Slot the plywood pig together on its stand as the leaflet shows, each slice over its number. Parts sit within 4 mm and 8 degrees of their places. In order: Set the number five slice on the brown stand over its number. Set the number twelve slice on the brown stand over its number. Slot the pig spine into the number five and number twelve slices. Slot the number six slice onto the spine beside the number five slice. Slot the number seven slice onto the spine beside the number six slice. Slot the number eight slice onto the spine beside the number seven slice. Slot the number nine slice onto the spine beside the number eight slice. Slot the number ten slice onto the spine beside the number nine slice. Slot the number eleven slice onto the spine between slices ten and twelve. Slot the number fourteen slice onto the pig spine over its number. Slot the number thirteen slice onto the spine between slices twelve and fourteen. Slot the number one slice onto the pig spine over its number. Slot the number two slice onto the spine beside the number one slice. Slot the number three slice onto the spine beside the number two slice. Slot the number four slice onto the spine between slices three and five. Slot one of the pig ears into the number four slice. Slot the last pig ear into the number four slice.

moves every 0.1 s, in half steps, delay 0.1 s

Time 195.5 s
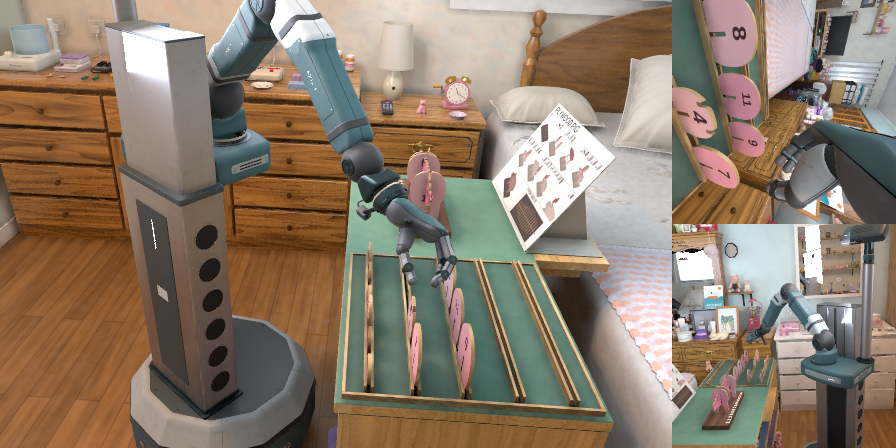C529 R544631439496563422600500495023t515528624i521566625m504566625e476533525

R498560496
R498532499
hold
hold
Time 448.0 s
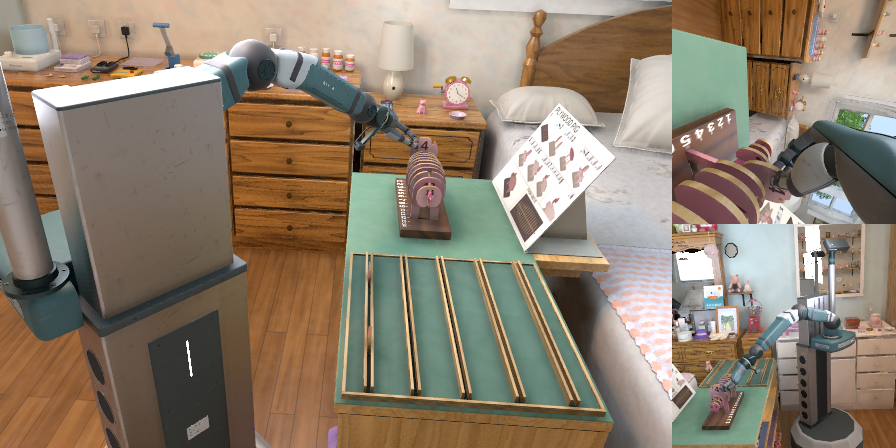C529 R560633608581559502498500600000t515539625i521555625m504555626e463562522

R500528500
R500516500
R500506500
hold
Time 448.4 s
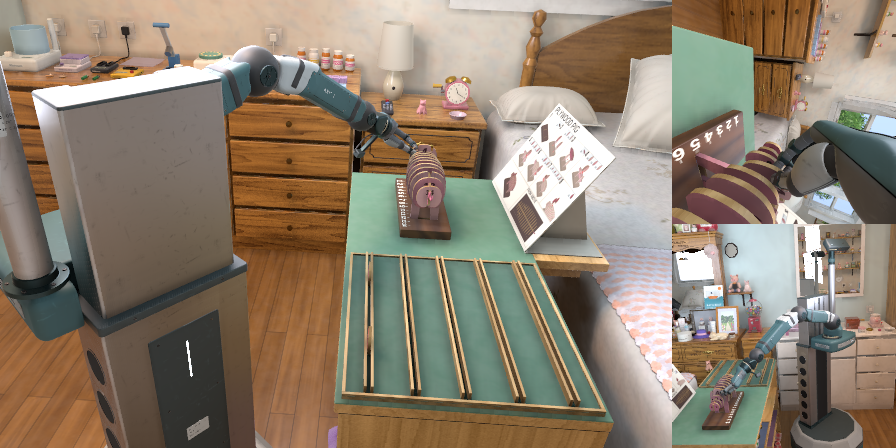C529 R561638608581559502498500600000t515539625i521555625m504555626e464565522

hold
Rt500512496i500493497m500495498
Rt500504499i500497499m500498499
Rt500499500i500501500m500501500
Rt500497500i500503500m500503500
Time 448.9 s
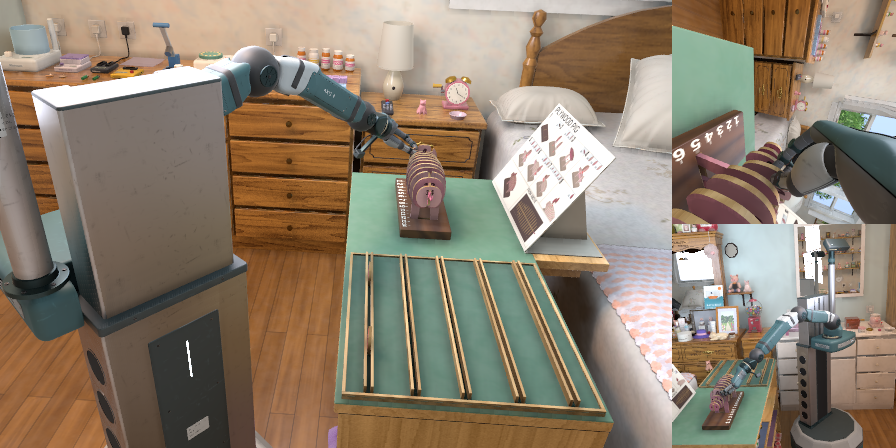C529 R561638608581559502498500600001t514539625i521556625m504555626e464566522

Rt500496500i500504500m500504500
hold
Ri500501500
Ri500499500
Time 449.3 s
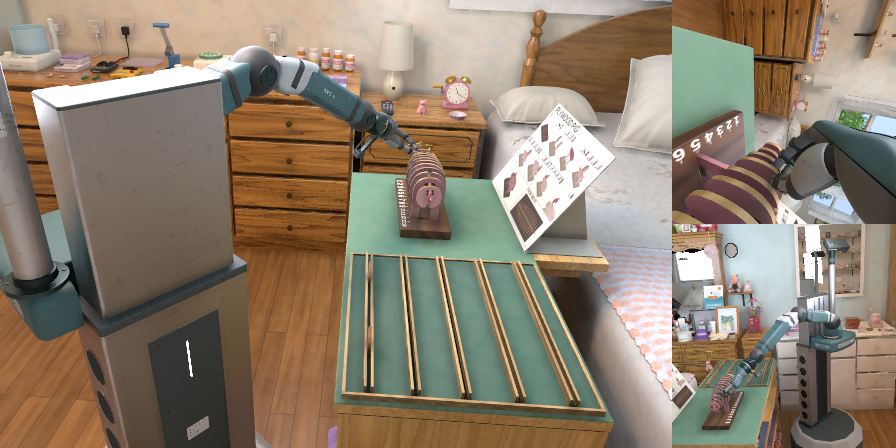C529 R561638608581559502498500600007t515537625i521560625m504559626e464566522

Rt500497500
R498498499
R496496499
R483482500500498500500t500496501
R470466500
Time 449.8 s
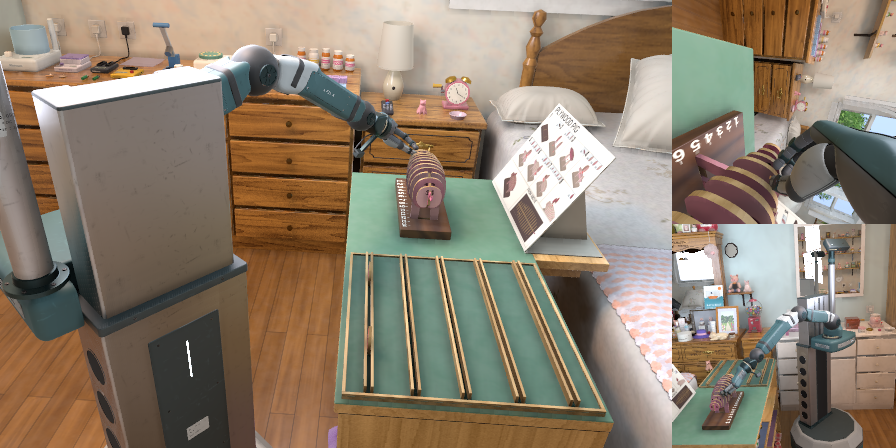C529 R560637608580559502498500600008t514536624i521559625m504560626e464565522

R468442499502500504500
R471428496504504511500t500501500m500500499
R469444482508510519500
R461472465509514524500
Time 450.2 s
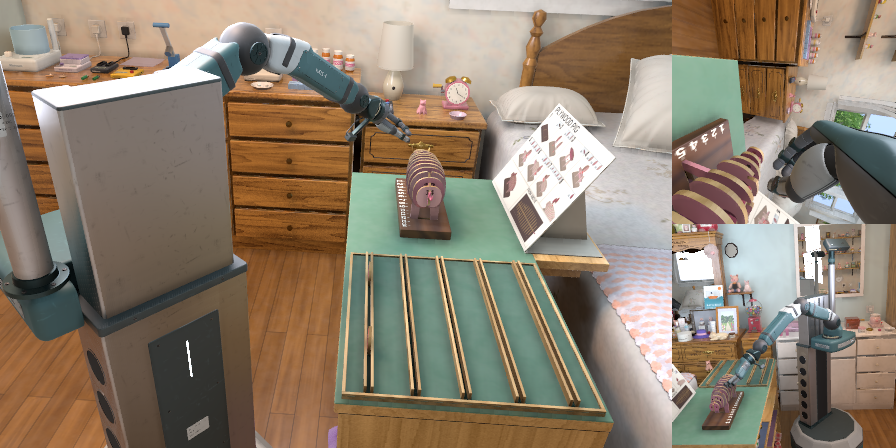C529 R553625607578563503499497600010t515533625i521559625m504559626e460554520

R458490456510518527500m501500500
R456494452510518530500
R453496449508520529500m500499500
R451494448510520527500
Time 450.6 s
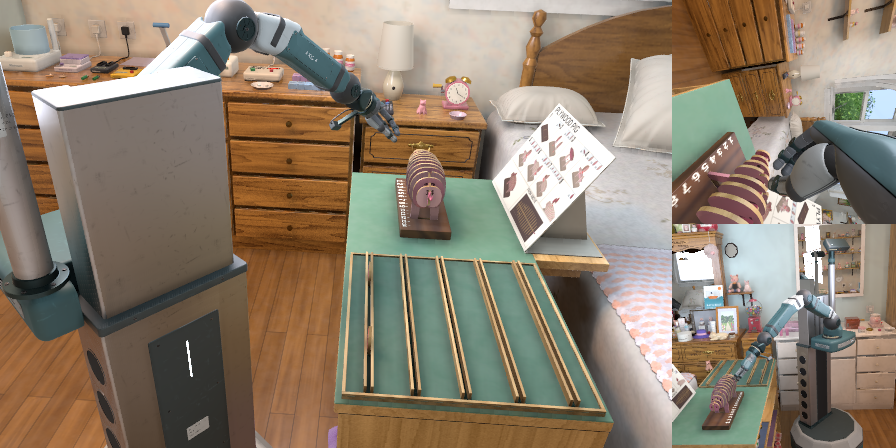C529 R544624598564577499512491599010t515534625i521559625m504559625e455543515

R450494447510520527500t501501500
R447496447510520527500
R445496446507522528500
R445496443507522528500
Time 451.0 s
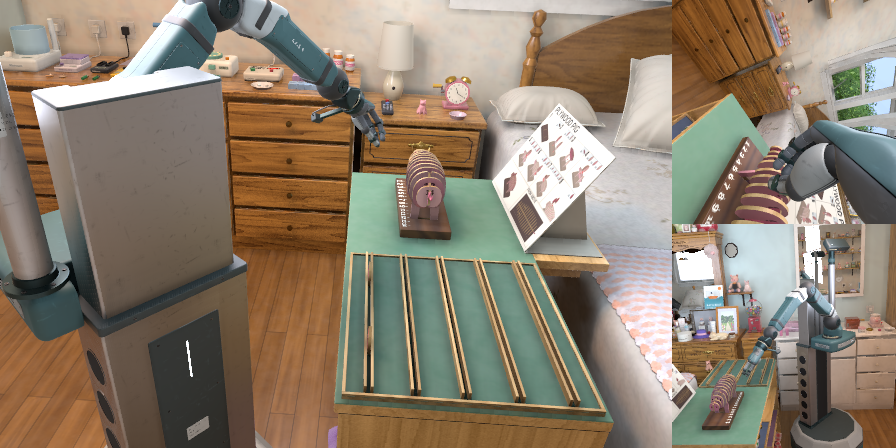C529 R532623587548588497529487595008t515535625i521559625m504559625e450532509

R442496441508522526500
R439496441508522526500
R437496440506524525500
R437496440506524525500
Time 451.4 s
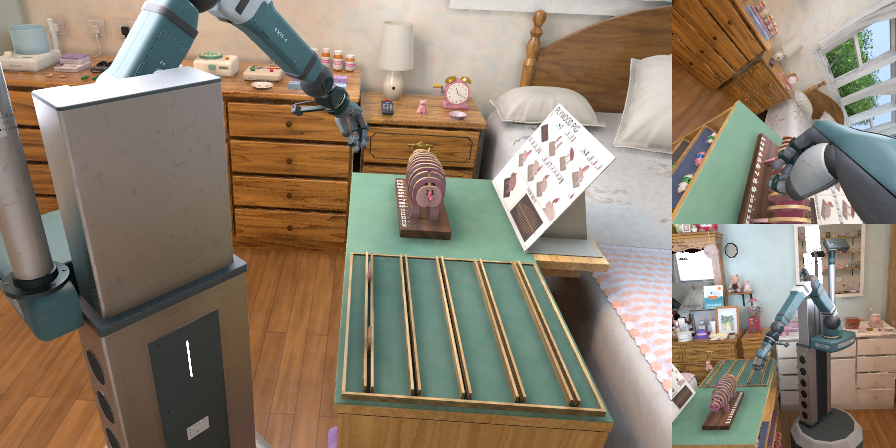C529 R519623575531595496546489588008t515535625i521559625m504559625e443524501

R436496439506524525500
R434496438506524525500
R433498437505524524500
R434498438505524524500
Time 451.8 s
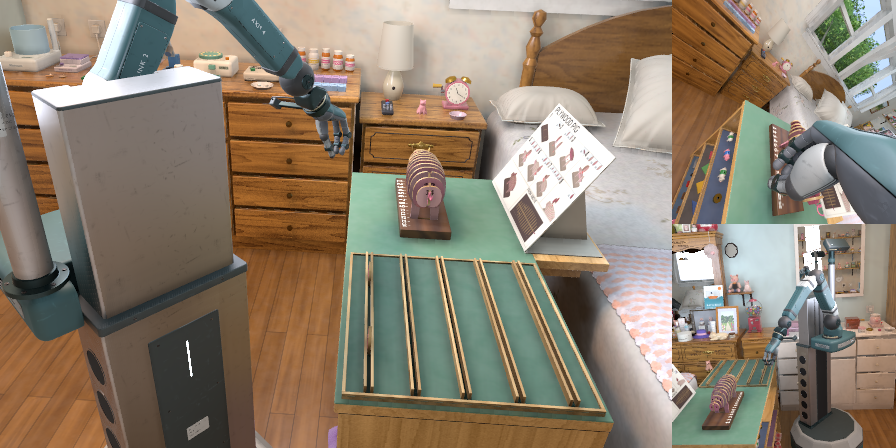C529 R504622562513599498562493578008t515535625i521559625m504558625e434516492

R444498445504522521500
R455498456502518517500
R474498475
R490500493499504504500
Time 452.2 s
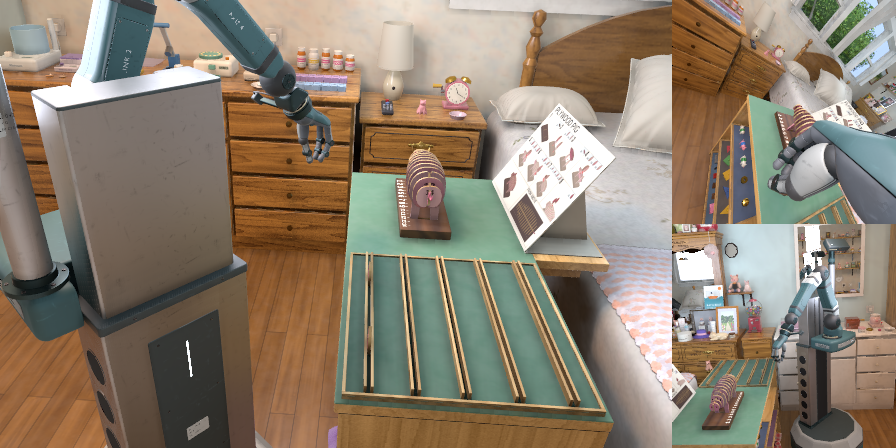C529 R493622552500600500573500569008t515535625i521559625m504558625e426511484

hold
R502500501500500500500
hold
hold
B501500499
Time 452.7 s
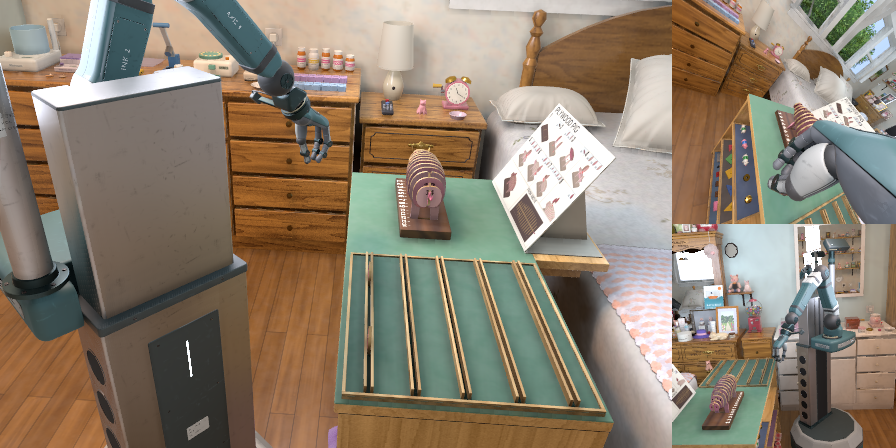C529 R492622551500600500573500568008t515535625i521559625m504558625e425511484

B502500494
B505500485
B508500474
R500500500 B511500464
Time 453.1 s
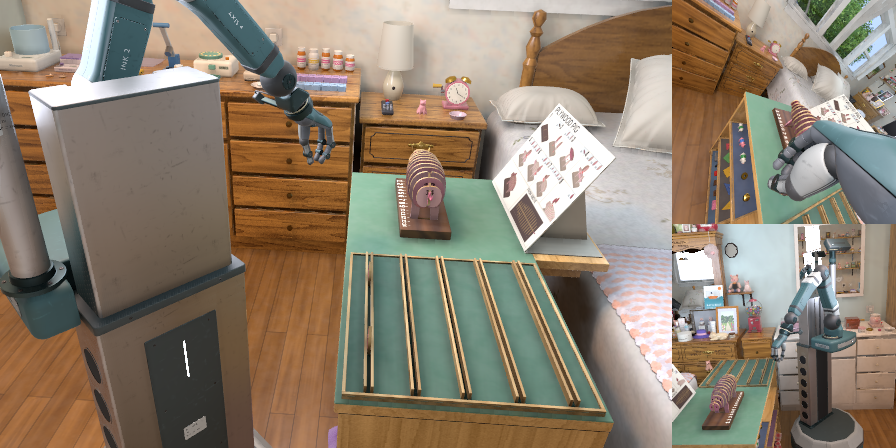C529 R495622550500600500576500566008t515535625i521559625m504558625e425511484

B514500455
R501500498 B517499447
B520499439
B521499433
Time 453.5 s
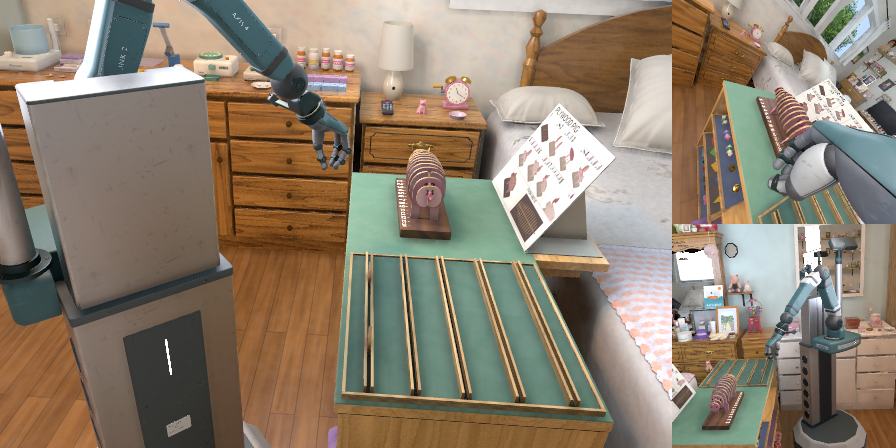C529 R504622541500600500585500553008t515535625i521559625m504558625e426511487

B522499430
B523499425
B524499423
B523499423
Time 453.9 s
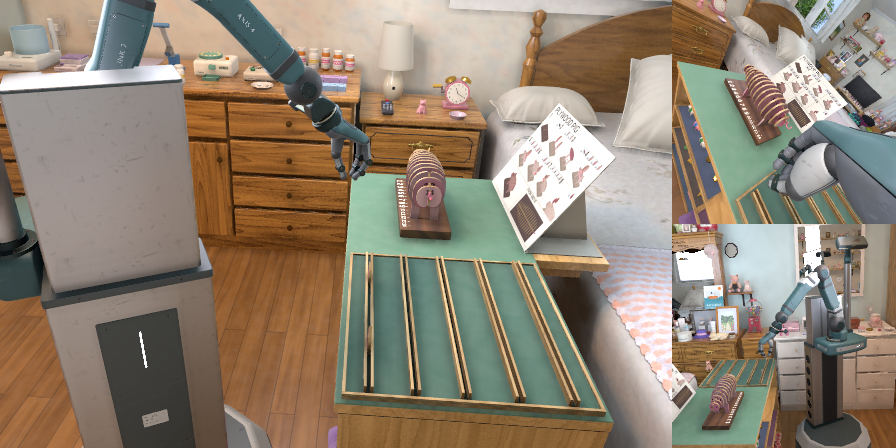C529 R515622528500600500594500533008t515535625i521559625m504558625e426511492

R500500498 B522499424
B521499428
B520499431
B518499438
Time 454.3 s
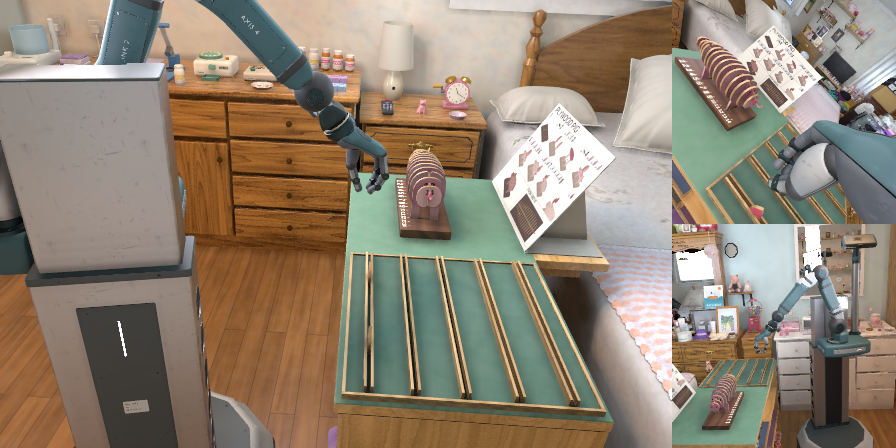C529 R523622511500600500599500511008t515535625i521559625m504558625e428511496

B516499446
B513499455
R500500500 B510500465
B506500475
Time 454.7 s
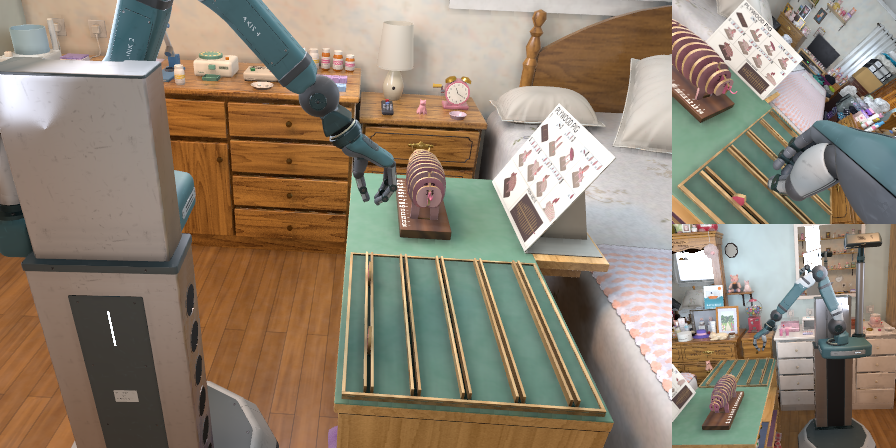C529 R526622500500600500600500497008t515535625i521559625m504558625e430511499

R500500500 B503500485
R500500502
hold
R500500500
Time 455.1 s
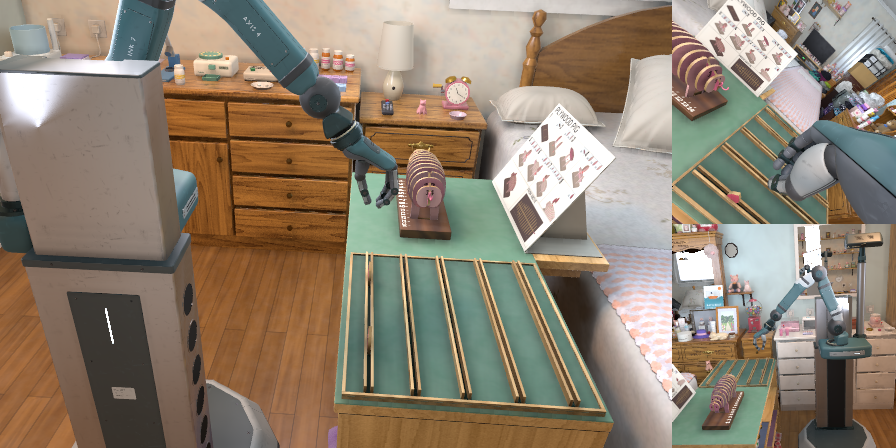C529 R526622498500600500600500493008t515535625i521559625m504558625e431511500

hold
hold
hold
R500504500t500499500i500501500m500501500
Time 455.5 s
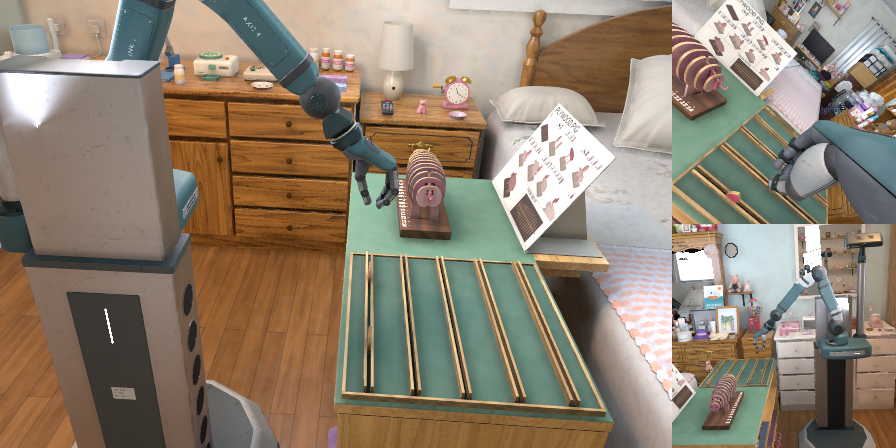C529 R526622497500600500600500493008t515535625i521559625m504558625e431511500

R500524500t500492500i500508500m500508500
R500548500
R502574500
R502592502
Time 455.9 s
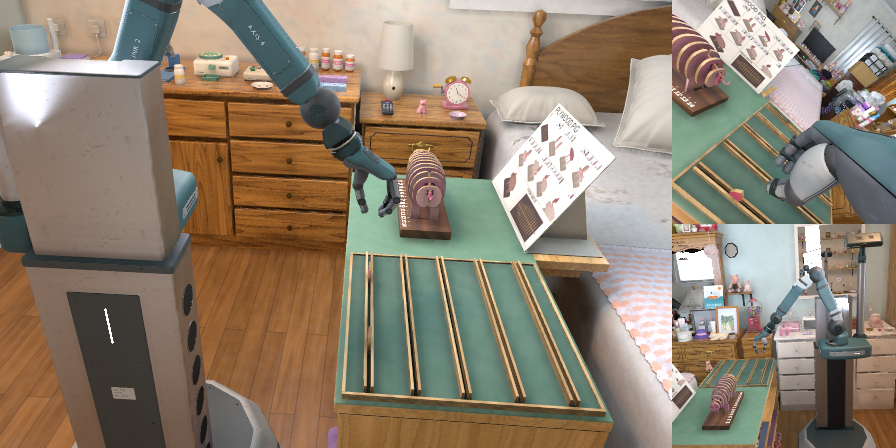C529 R526628497500600500600500493021t515529625i521565625m504565625e435512500

R504602501
R502600500
R500584500
R500562500
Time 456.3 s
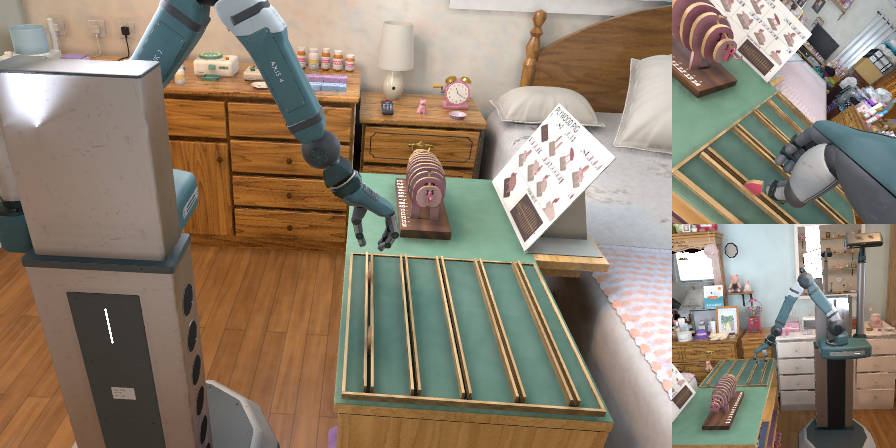C529 R527649497499600500600501493024t515527625i521567625m504566625e450520499

R500534500
hold
hold
hold
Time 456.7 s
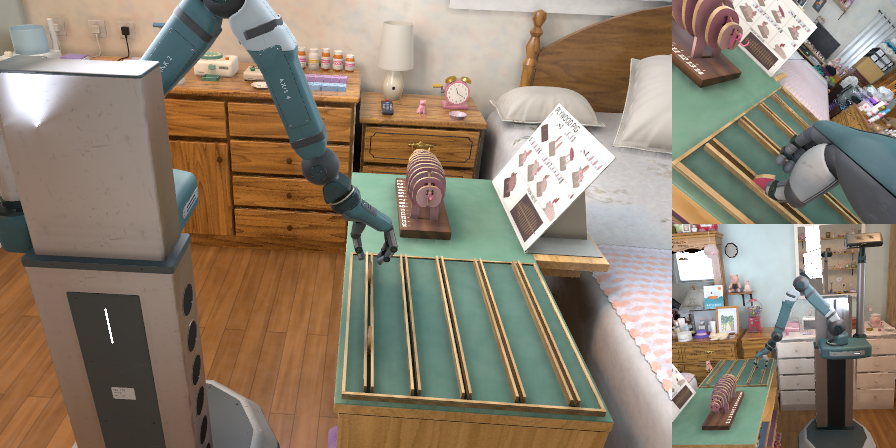C529 R527655497500600500600500493024t515527625i521567625m504566625e457525498

R500518502500498500500t500507500i500495500m500495500
R500538502498498500500
R500542500i500495500m500495500
R500534500t500506500i500495500m500495500
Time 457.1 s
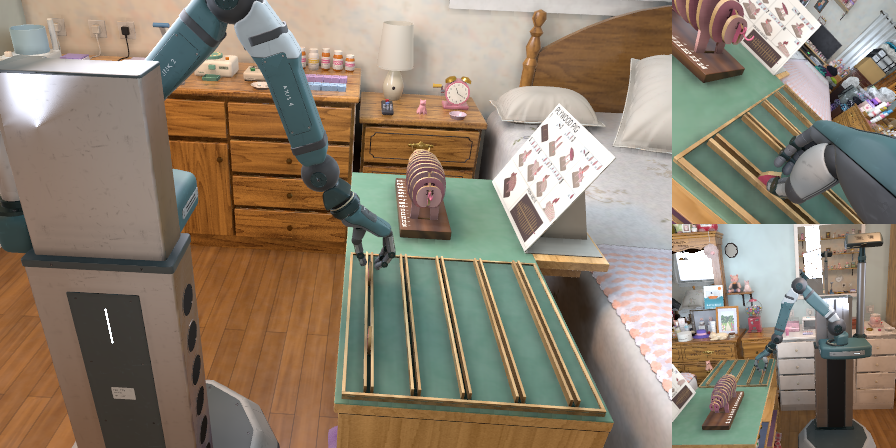C529 R527660498499600500600501494014t515533625i521562625m504562625e460527498

R500518500t500505500i500495500m500495500
Rt500505500i500494500m500495500
R500500500t500506500i500494500m500495500
Rt500501500m500494500
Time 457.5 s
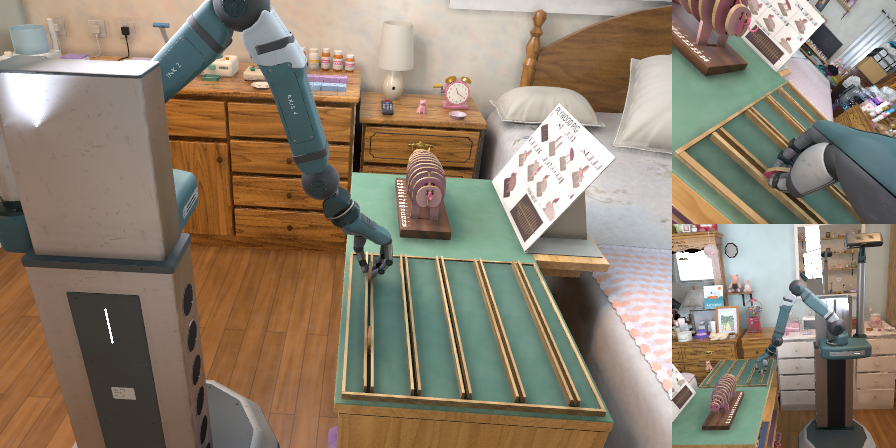C529 R527663497500600500600500494004t515538625i522557626m504557626e463530498

Rt500506498i499497499m500499499
Rt501513495i499494497m501498498
Rt501519493i499491496m501496497
Ri499489495
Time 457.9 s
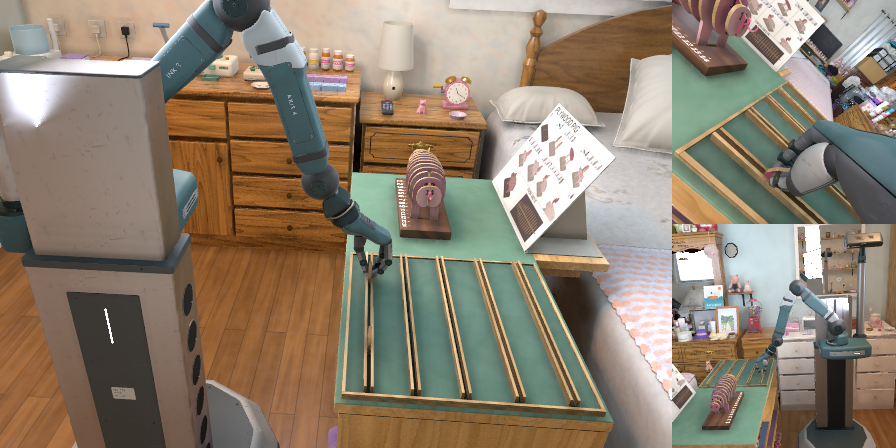C529 R527663497500600500600500494001t515539625i521556626m504556626e463530498

Rm500494497
R500498500t502516494
R500490500
R500478500
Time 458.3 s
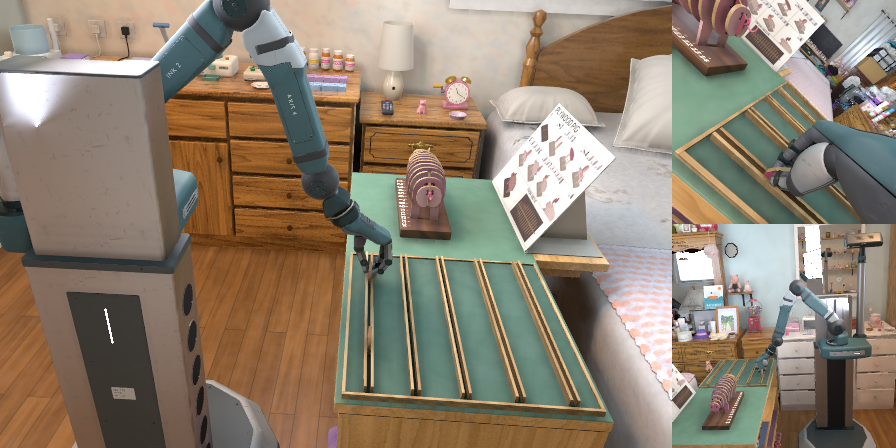C529 R527663497500600500600500494001t515540625i521555625m504556625e463530498

R500464500
R500448500
R500426500
R500408500
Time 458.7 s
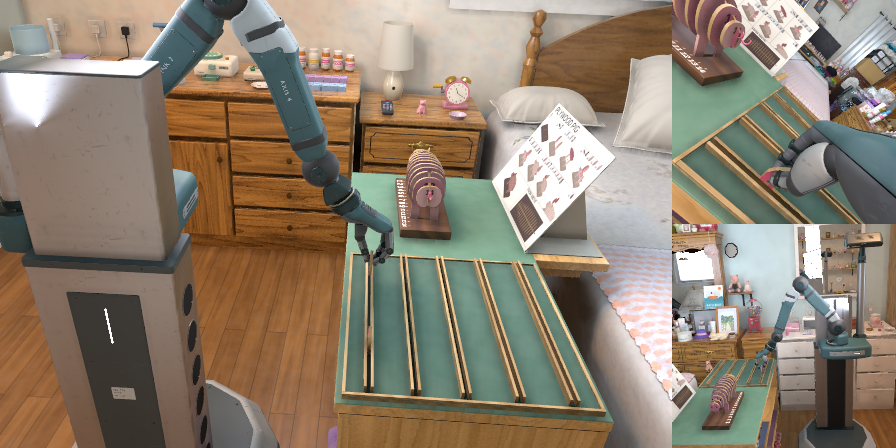C529 R527655497500600500600500494001t515540625i521555625m504556625e458525498

R500400500
R500398500
R500396502
R505398505
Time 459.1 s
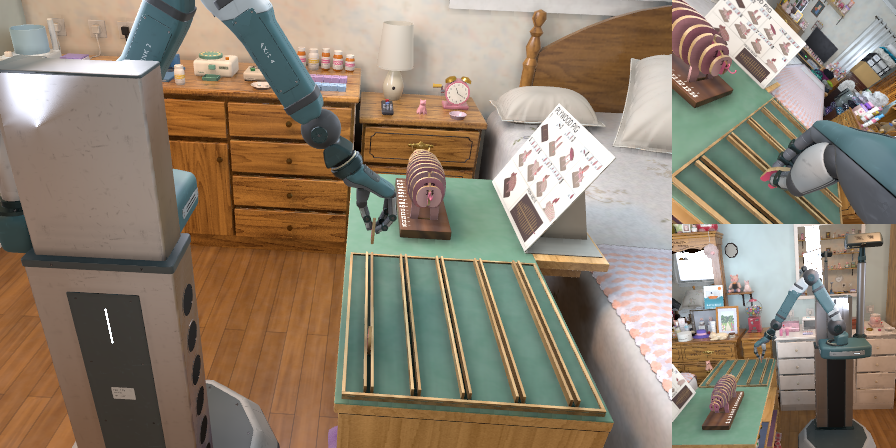C529 R527634497500600500600500494001t515540625i521555625m504556625e442516499

R522412521500494500500
R543432537500490498500
R564464554500486498500
R574490564499484496500
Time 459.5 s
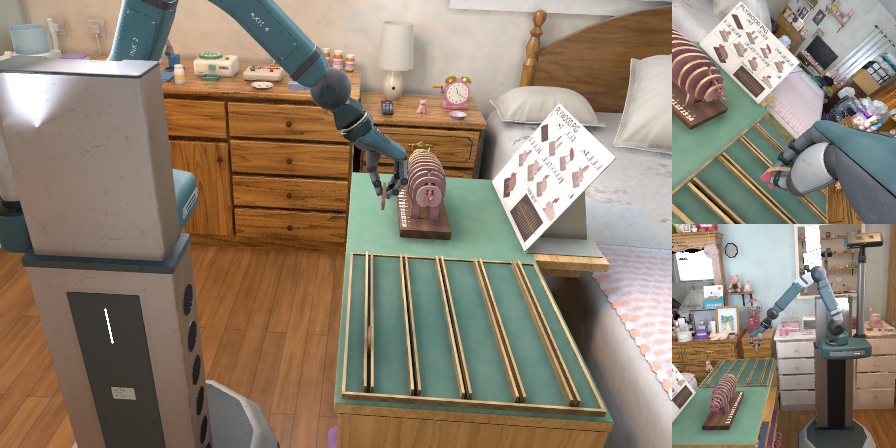C529 R533617503501600499600499499001t515540625i521555625m504556625e432511501

R579504567499484496500
R577506568499486496500
R565504560499488496500
R551504550499490496500
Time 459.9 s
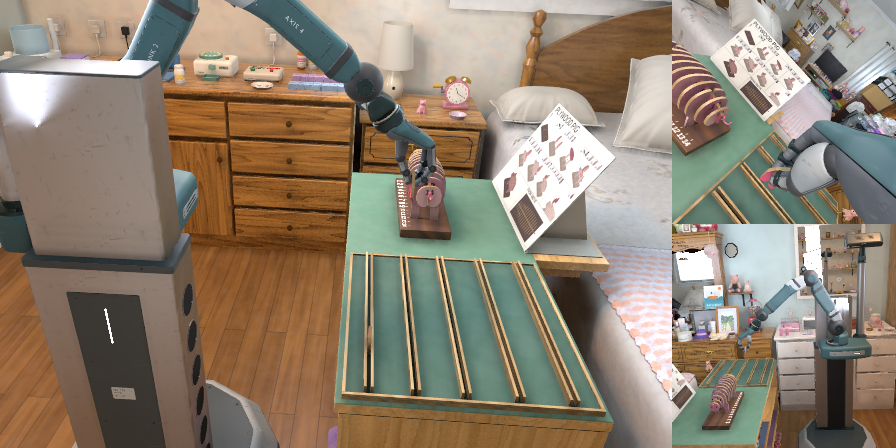C529 R549617516503600498600498510001t515540625i521555625m504556625e444516504

R530504529
R510502512
R500500502502500498500
hold
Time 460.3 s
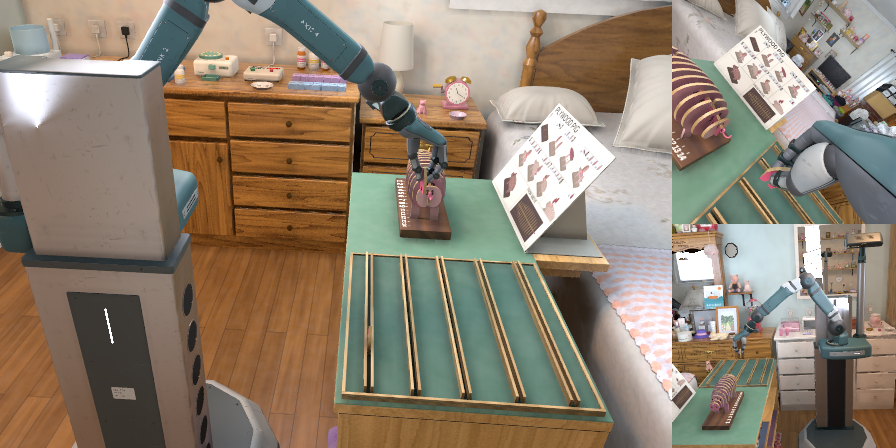C529 R554617521504600498599496513001t515540625i521555625m504556625e449520506

hold
hold
B505500499
B513500497
R501500504 B522500495
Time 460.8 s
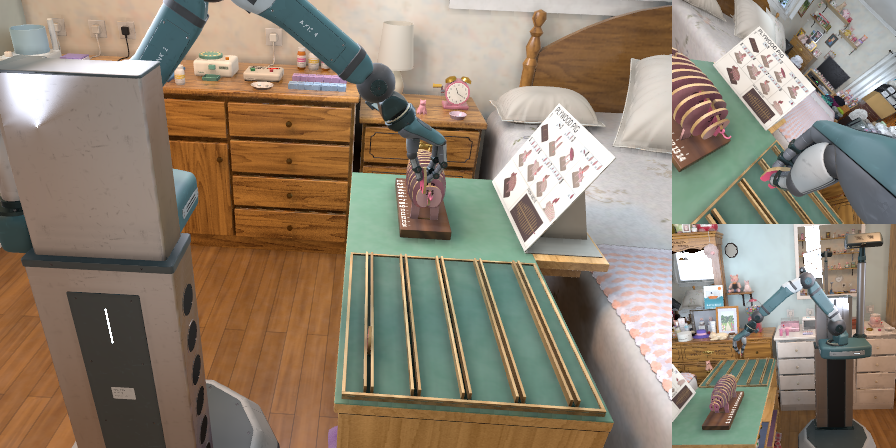C529 R554617521504600499599496513001t515540625i521555625m504556625e449519507

B531500494
R500500500 B539500492
B547500490
B554499487
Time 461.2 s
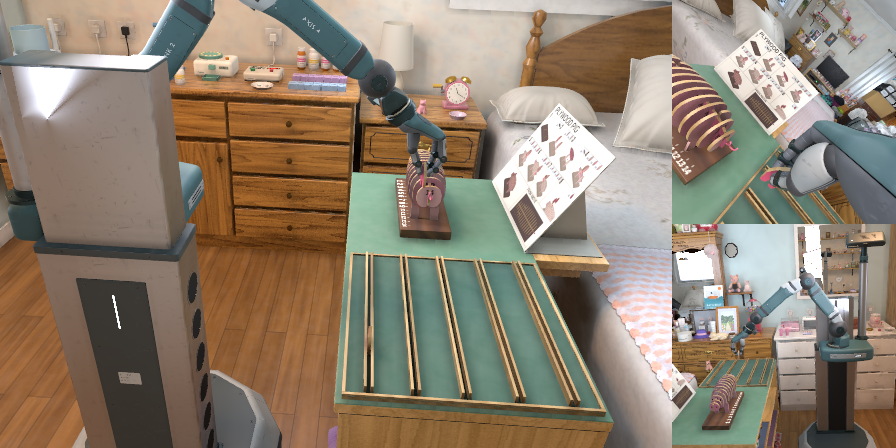C529 R556617530504600499599496511001t515540625i521555625m504556625e450519518

B560499485
B565499485
B569499485
B572499483
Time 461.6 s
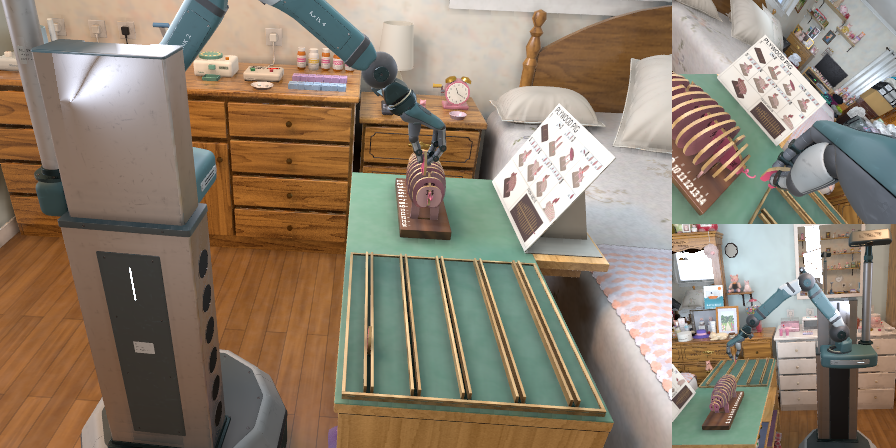C529 R559617548504600498600496507001t515540625i521555625m504556625e453519540

B573499483
B572499483
Ri500490497 B571499483
B569499483
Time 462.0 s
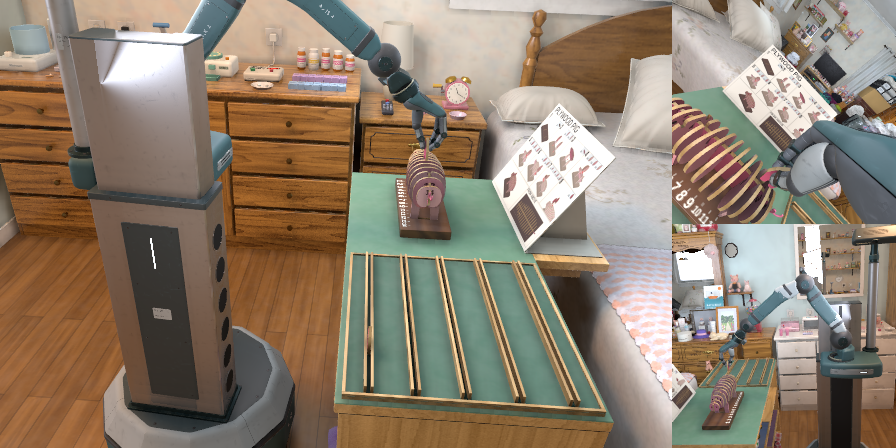C529 R563617571504600498600496502001t515540625i521555625m504556625e457519568

B565499484
B560499486
B554499487
B548500489
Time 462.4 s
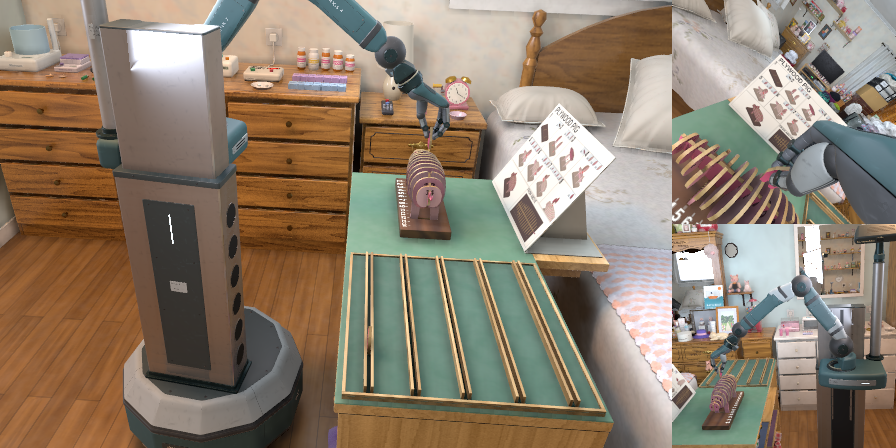C529 R569617591504600498600496497001t516540625i522555626m504556625e463519593

B539500491
B531500492
B522500493
B513500497
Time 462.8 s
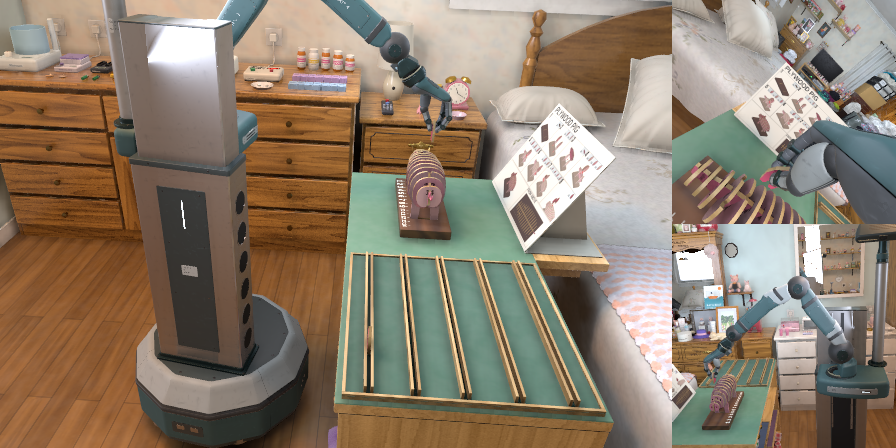C529 R573617603504600498600496494001t516540625i522555626m504556625e467519608

hold
hold
hold
hold
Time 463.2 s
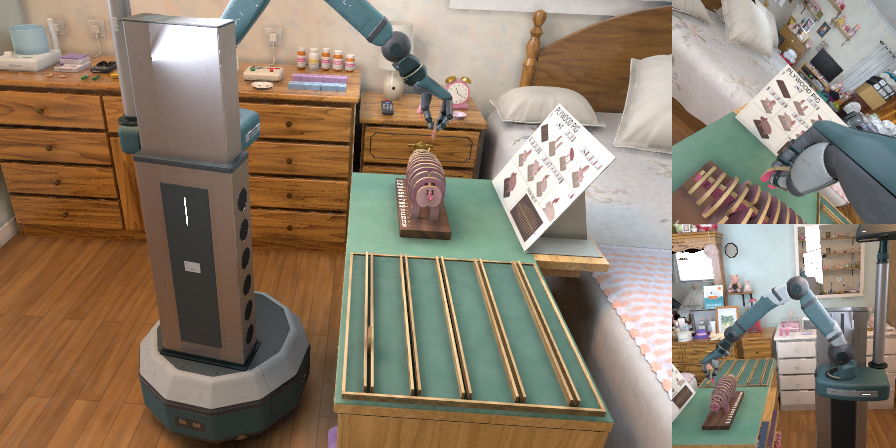C529 R573617605504600498600496494001t516540625i522555626m504556625e467519611

hold
hold
R500518504504504499500
R500534511507508495500
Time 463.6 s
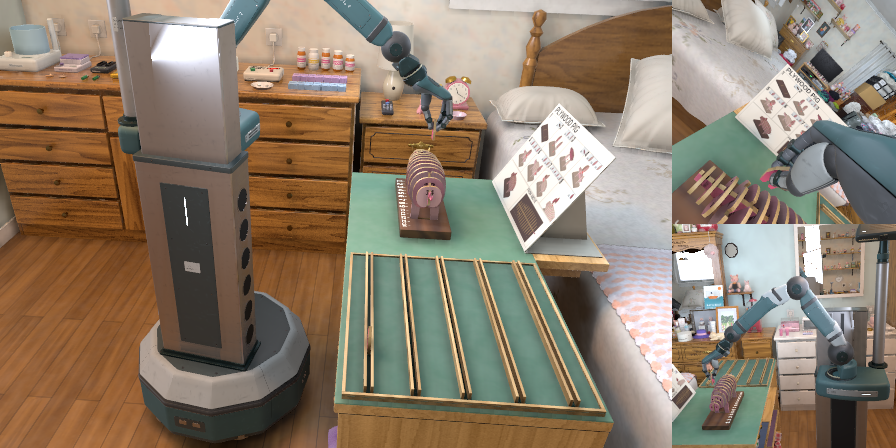C529 R573617605504600498600496494001t516540625i522555626m504556625e467519611

R502542510507506495500
R502540506503504497500
R501526502
hold
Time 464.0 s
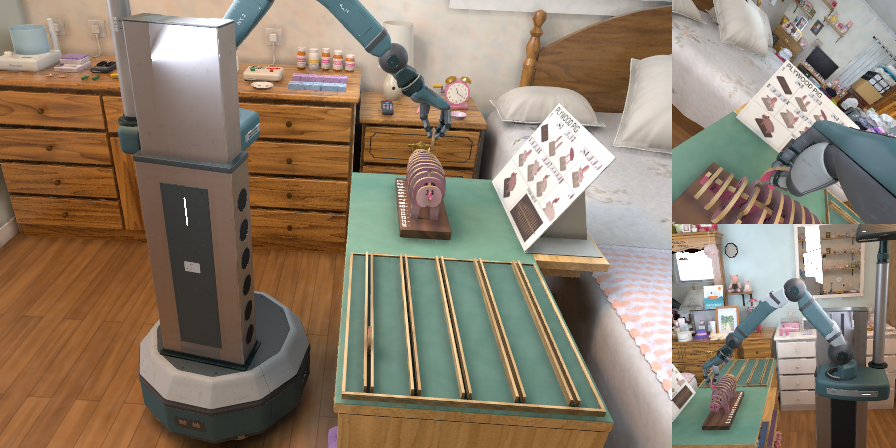C529 R574625607507600501599494489001t516540625i522555626m504556625e471522611

hold
hold
R499500503500500500500
R499504503
R501512502
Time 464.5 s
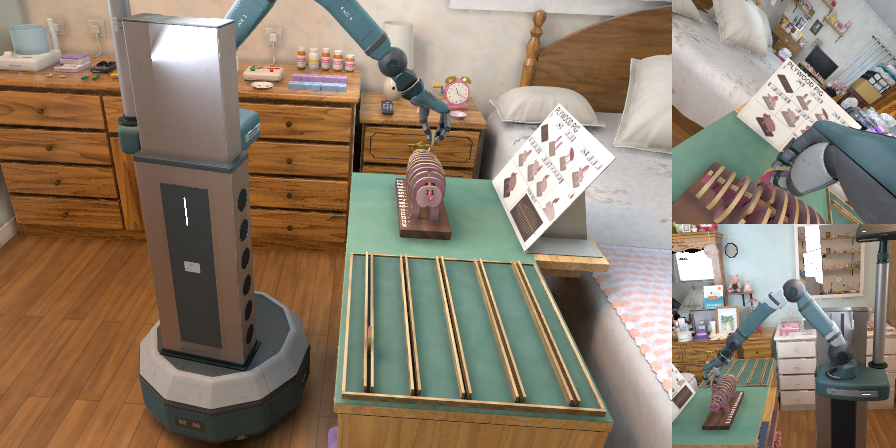C529 R573626607507600502599493489001t516540625i522555626m504556625e471522611

R500520500
R500514500
hold
hold
